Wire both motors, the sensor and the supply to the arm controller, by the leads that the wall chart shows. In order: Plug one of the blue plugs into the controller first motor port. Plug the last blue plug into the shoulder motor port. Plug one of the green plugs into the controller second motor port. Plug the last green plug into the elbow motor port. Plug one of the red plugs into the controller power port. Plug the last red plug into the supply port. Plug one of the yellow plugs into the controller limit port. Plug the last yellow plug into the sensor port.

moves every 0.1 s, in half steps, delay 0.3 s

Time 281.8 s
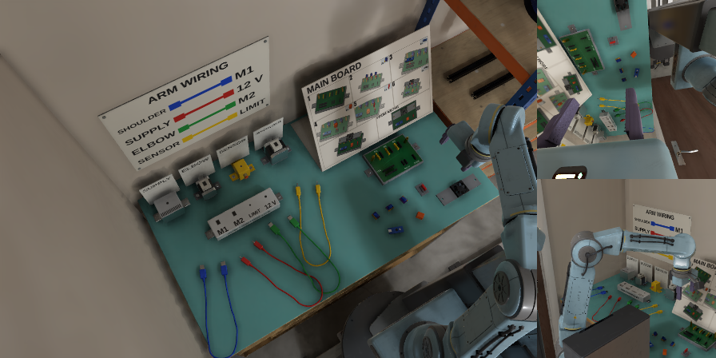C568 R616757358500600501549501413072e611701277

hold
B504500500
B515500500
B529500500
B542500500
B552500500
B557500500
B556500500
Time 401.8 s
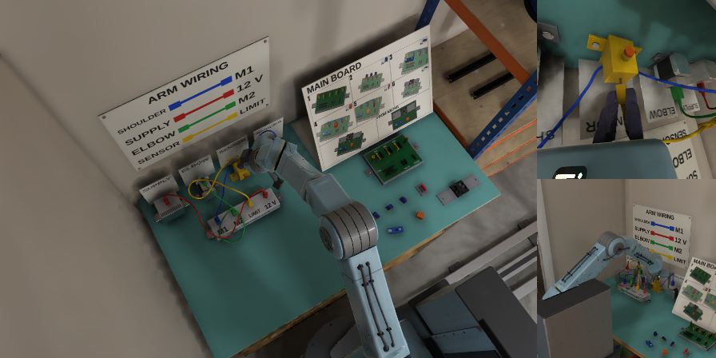C568 R477809385443578524462501408012e540727311

R500522500
R500522500
hold
hold
R500504500
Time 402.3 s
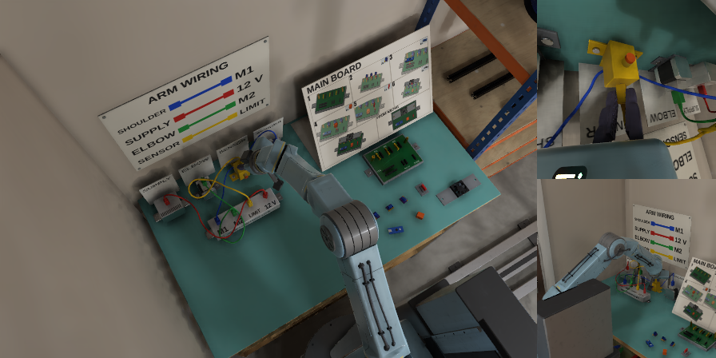C568 R477812385442578525462501408012e540728312

R500498500
R500496500
hold
hold
R499496498500500500510
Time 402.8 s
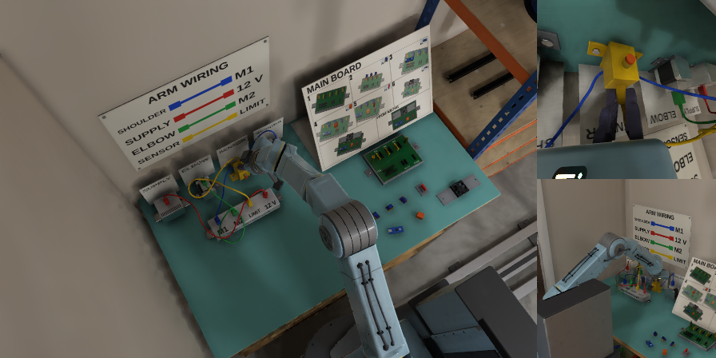C568 R477812385443579524462500408012e540728312

R498496497500500500511
hold
hold
hold
R502498499
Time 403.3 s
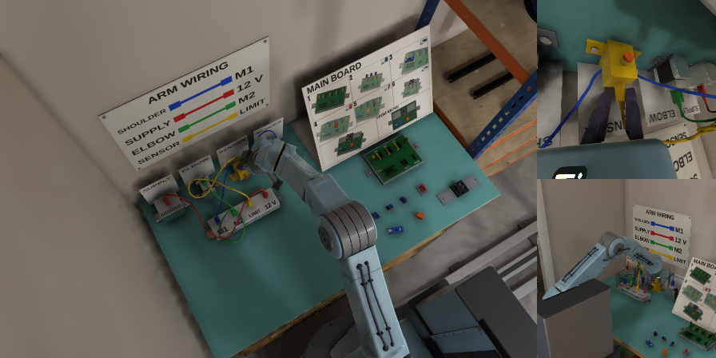C568 R477811384443579524462500408023e539728311

R510486497
R519468493498500497500
R529444490492500484500
R533424485489498469500
R534418482484498458500
R533426485481500453500
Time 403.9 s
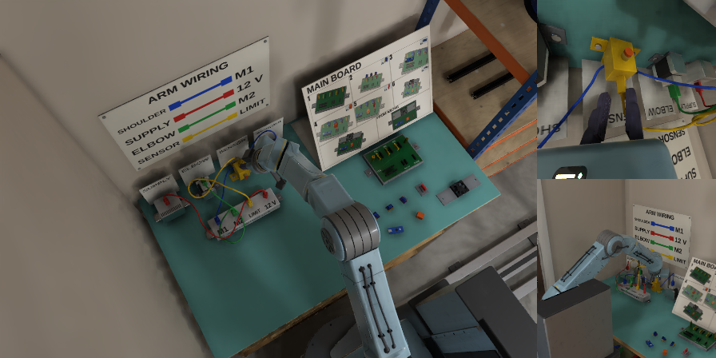C568 R480806383445580523462500408023e540725310

R539434476480500456540
R558446456487500466540
R578460444492500479540
R591480434497500490540
R598494434
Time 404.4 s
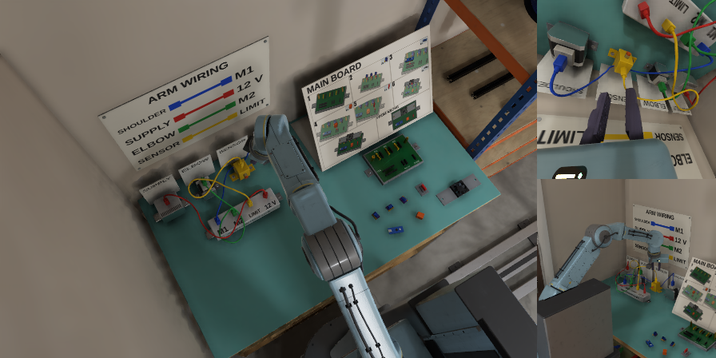C568 R492785375480598509462500408032e530717297

R598496434
R585496444
R561498461
R536500478
R514500489
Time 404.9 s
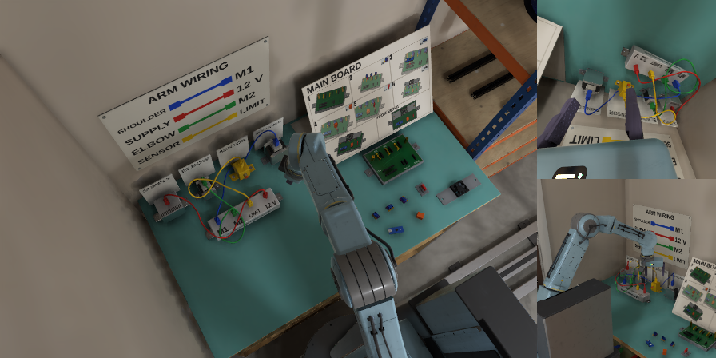C568 R515782360484598507461501408072e541703285

hold
hold
hold
hold
hold
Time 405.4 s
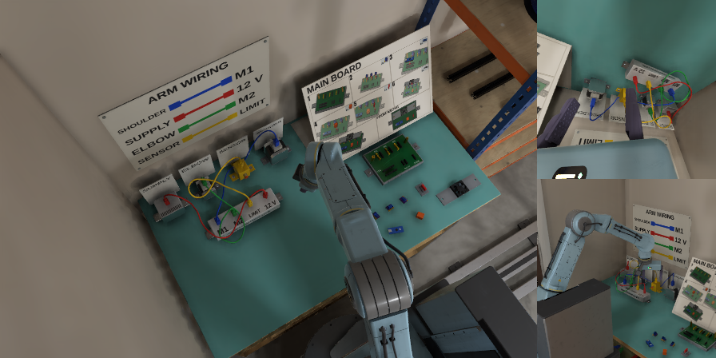C568 R522782355484598507462500408072e546698280

hold
hold
hold
hold
hold
